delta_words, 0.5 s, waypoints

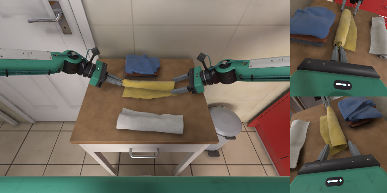R 133 473 429, -82 55 17, 21 0 98, 64. L -118 472 451, 83 56 3, 4 -1 -100, 5. Base. Head 0 52. Camera 1300, 0 79 61, 100 0 0

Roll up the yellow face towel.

R left 11 down 2 away 1 tipaway 0 L right 0 tipaway 0 close 5 B500500500 E500500
